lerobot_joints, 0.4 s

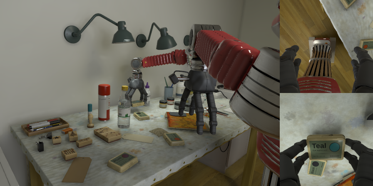R joints -29 112 18 57 -61 77 -55, 482 -725 58, 0 0 -100, -86 -50 0, 86, tips 18 -52 147, 18 50 146, -18 50 146, -18 -51 146. L joints 116 6 -75 104 -74 103 11, 394 -68 192, 0 0 -100, 0 -100 0, 126, tips 18 74 147, 18 -74 147, -18 -74 147, -18 74 147. Torso joints 229. Camera 651 483 401, -15 -96 -23, -99 14 5
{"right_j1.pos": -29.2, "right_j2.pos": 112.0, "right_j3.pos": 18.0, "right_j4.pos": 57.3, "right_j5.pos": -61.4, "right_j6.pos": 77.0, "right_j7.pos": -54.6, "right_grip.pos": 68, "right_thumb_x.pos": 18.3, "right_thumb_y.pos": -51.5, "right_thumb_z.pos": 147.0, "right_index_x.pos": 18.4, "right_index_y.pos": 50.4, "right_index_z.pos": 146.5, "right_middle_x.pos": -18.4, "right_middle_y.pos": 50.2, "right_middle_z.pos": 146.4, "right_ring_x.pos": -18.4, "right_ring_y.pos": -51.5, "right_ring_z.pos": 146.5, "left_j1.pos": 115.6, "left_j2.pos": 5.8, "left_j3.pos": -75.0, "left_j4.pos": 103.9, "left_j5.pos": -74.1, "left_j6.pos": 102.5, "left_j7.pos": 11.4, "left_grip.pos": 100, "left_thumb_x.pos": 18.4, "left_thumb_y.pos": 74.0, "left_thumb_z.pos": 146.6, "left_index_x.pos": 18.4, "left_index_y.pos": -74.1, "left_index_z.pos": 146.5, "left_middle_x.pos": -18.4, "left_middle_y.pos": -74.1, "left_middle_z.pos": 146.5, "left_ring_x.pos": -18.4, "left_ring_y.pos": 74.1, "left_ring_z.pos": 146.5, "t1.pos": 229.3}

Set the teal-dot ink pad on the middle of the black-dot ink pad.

{"right_j1.pos": -21.6, "right_j2.pos": 109.3, "right_j3.pos": 14.8, "right_j4.pos": 62.9, "right_j5.pos": -65.6, "right_j6.pos": 78.5, "right_j7.pos": -51.4, "right_grip.pos": 56, "right_thumb_x.pos": 18.4, "right_thumb_y.pos": -36.6, "right_thumb_z.pos": 146.5, "right_index_x.pos": 18.4, "right_index_y.pos": 25.3, "right_index_z.pos": 144.6, "right_middle_x.pos": -18.4, "right_middle_y.pos": 25.5, "right_middle_z.pos": 144.6, "right_ring_x.pos": -18.4, "right_ring_y.pos": -24.3, "right_ring_z.pos": 144.6, "left_j1.pos": 115.6, "left_j2.pos": 5.9, "left_j3.pos": -75.0, "left_j4.pos": 103.9, "left_j5.pos": -74.2, "left_j6.pos": 102.5, "left_j7.pos": 11.4, "left_grip.pos": 100, "left_thumb_x.pos": 18.4, "left_thumb_y.pos": 74.0, "left_thumb_z.pos": 146.6, "left_index_x.pos": 18.4, "left_index_y.pos": -74.1, "left_index_z.pos": 146.5, "left_middle_x.pos": -18.4, "left_middle_y.pos": -74.1, "left_middle_z.pos": 146.5, "left_ring_x.pos": -18.4, "left_ring_y.pos": 74.1, "left_ring_z.pos": 146.5, "t1.pos": 229.3}
